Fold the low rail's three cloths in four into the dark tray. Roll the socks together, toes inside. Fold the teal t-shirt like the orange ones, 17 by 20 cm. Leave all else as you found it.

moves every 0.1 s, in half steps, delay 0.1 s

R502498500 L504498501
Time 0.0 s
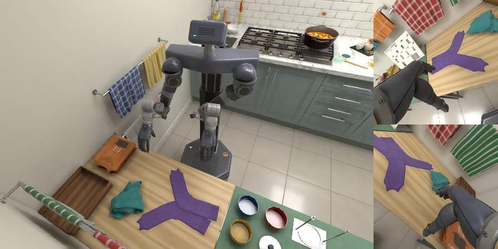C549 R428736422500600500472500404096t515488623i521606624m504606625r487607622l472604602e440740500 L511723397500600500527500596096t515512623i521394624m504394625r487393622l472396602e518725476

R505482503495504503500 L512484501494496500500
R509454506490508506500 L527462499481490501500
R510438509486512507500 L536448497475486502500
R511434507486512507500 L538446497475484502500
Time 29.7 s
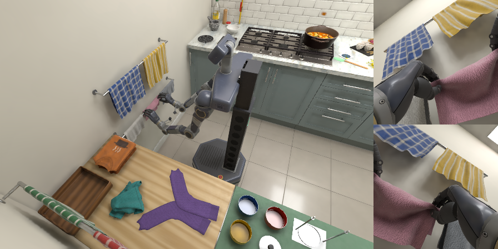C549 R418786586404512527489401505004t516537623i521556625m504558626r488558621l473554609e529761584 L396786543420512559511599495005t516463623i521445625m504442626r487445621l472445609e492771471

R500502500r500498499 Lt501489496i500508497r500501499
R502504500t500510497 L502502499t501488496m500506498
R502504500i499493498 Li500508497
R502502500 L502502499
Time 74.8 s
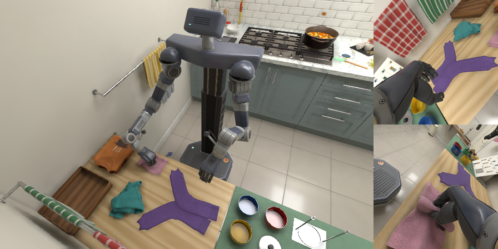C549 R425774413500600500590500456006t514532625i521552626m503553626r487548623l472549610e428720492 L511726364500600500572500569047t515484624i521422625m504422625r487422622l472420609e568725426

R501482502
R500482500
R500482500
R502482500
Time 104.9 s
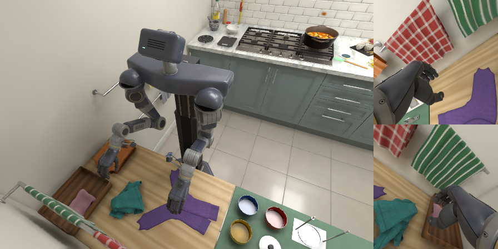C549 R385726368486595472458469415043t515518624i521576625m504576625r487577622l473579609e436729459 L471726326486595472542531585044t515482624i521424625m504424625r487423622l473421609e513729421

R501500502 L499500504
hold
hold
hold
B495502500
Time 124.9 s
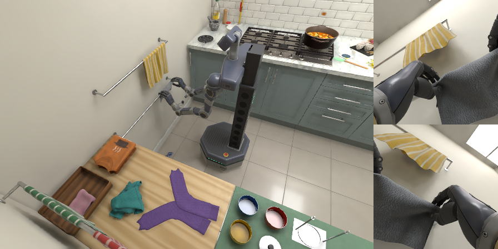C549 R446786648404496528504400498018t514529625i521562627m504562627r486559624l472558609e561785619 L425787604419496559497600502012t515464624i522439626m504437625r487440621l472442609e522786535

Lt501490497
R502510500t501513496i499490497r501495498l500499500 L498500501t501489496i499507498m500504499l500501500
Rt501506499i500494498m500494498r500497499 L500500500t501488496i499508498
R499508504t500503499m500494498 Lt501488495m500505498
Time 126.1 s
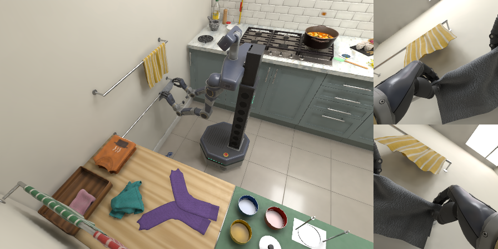C549 R448787647404495528504400498008t515537623i521558626m504562627r487556623l472556609e563786618 L427788603419497559497600502004t515459623i521442625m504440625r487441621l473445609e523786534

R504508501 L504500499
R502508500r500499499
R502504500t501505499i500495499l500499500 L504500499
R502504499t501506498i500494498m500495498 L505500497
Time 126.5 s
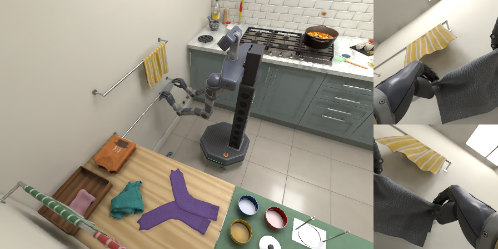C549 R449788646404496528504400498006t515537623i521556625m504559626r488553621l472556609e564786618 L427788603419497559497600501004t515459623i521442625m504440625r487441621l473445609e524786533

Rt501507498
R502500499t501509498i500493498m500496499l500499500 L502498499
R504498499t501510497 L505498497
Rt501511496i499492497m500496498
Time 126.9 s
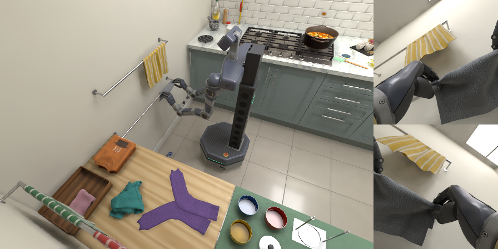C549 R449789646404497528503400499004t516537623i521556626m504557625r488553621l472555609e565786617 L428788602419497559497600501004t515459623i521442625m504440625r487441621l473445609e525787533

R502498499t501512496i499491497m500495498l500499500 L504498499
hold
hold
Rl500499500
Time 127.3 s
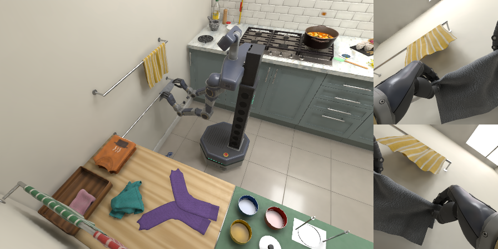C549 R450789646404497528503400499003t516537624i521555626m503556625r488554621l473554609e565786617 L428788602419497559497600502004t515459623i521442625m504440625r487441621l473445609e525787532

hold
hold
R514494495499500498500l500499500 L512494495499500498500
R523490489497500495500t501514495i499490496m501495498 L521490489497500495500t501489496i500509497m500504499
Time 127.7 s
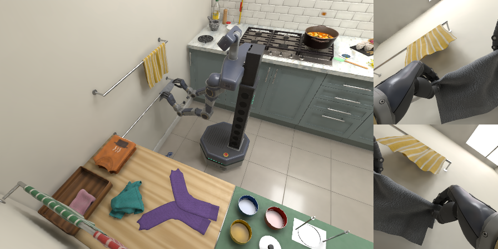C549 R450788646404497528503400499003t516537624i521555626m503556625r488554621l473553609e565786617 L429788602419497559498600501004t515459623i521442625m504440625r487441621l473445609e525787532

R528488487497500495500t501515495 L527488484497500495500t502488496
R526486486499498496500l500499500 L526488486499500496500
R526488486497498495500i499490496 L526490488497500495500
R526488486497500495500m500494498 L526490488497500495500i499510497
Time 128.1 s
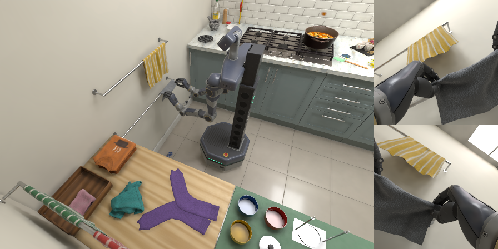C549 R456786643404501527499400501003t516538624i521555626m504556625r488554621l473552609e574788615 L434786599419502559502600499003t515459623i521442625m504441625r487441621l473445609e532788526

R526488486497500495500l500499500 L526490486497500495500t501488495
R526488488497500495500 L526490488497500495500m500504498l500501500
R526488488499500496500t501516494i499489496 L526490488499500496500t502487495
R526488486497500495500l500499500 L526490486497500495500
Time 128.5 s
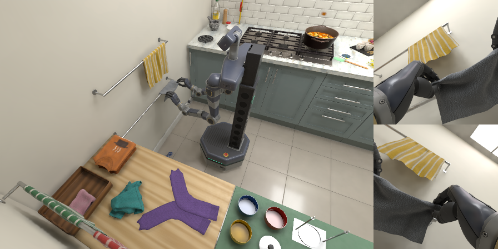C549 R461784640404506527494400503003t515537624i521555626m504556626r488554621l473551609e583789612 L440784597419506559506600497003t515460623i521442626m504441625r487441621l473445609e537789519

R531490485494500490500 L529490485494500490500
R535490484494500484500 L532492481493500486500
R535492484492500483500 L534492482492500483500
R535492486492500483500 L534492482492500483500
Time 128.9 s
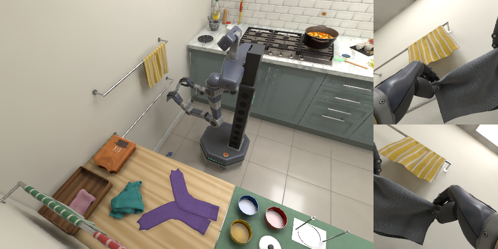C549 R468782637405517527485401507003t515537624i521555626m504555625r488554621l473550609e593788610 L446782593420516558515599493003t515460623i521443626m504441625r487441621l473446609e543788510

R535492486492500483500 L532492481492500482500
R533494486492500483500 L531494483492500483500
R521496491l500499500 L521496491494500490500
R507498498499500498500
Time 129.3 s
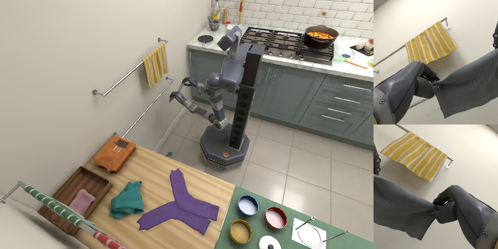C549 R475781634408530525473405513003t515537624i521555626m504555625r488554621l473550609e604786607 L453782590423530557527595487003t515460623i521443625m504441625r487441621l473446609e550785501

Lt502486495
hold
L500498498m501504499
hold
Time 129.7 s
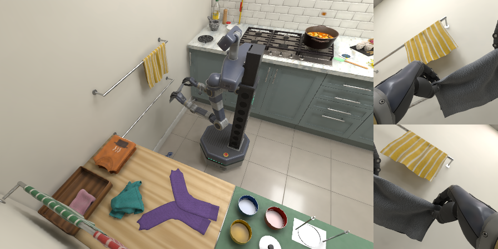C549 R475782634408530525472405513003t515537624i521555626m504555625r488554621l473549609e605786607 L453782590424530557528595486003t515460623i521443625m504441625r487441621l473446609e551785500

L502498499
Li500510497
hold
Ll500501500
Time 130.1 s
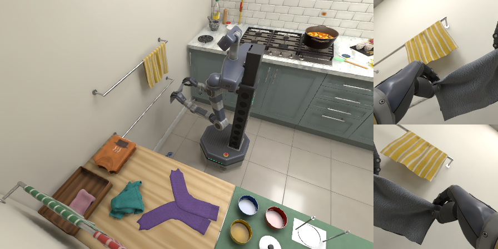C549 R475782634408530525472405513003t515537624i521555626m504555625r488554621l473549609e605786607 L453781589424530557528595486003t515460623i521443626m504442625r487441621l473446609e551785500

Lt501485494i499510496m500504498
hold
hold
hold
